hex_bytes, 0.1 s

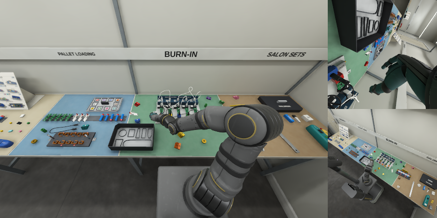R -46 547 450, 0 47 88, -100 0 0, 38, tips 13 4 105, 13 73 105, 5 36 62. Base. Head 0 48. Camera 698, 0 74 67, 100 0 0

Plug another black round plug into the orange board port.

80084E7E3814864741BC880083C7FF8007CB7FF800800800800800800800800
